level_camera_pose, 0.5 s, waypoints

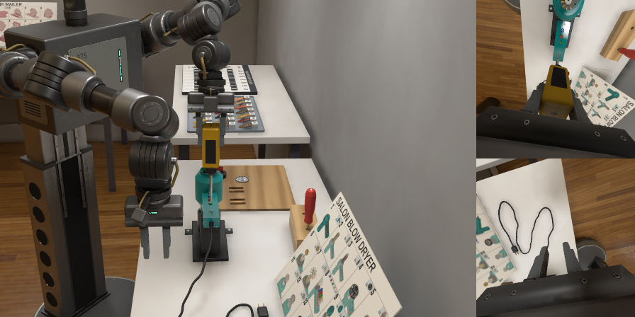R -151 648 921, 0 100 0, -100 0 -7, 29. L -54 534 1228, 1 97 -23, 100 -1 1, 42. Base. Camera 900, 1 43 90, 100 -2 0
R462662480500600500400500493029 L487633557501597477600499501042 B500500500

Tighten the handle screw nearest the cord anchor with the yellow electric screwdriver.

R463662481500600500400500493029 L486634557500597477600500501032
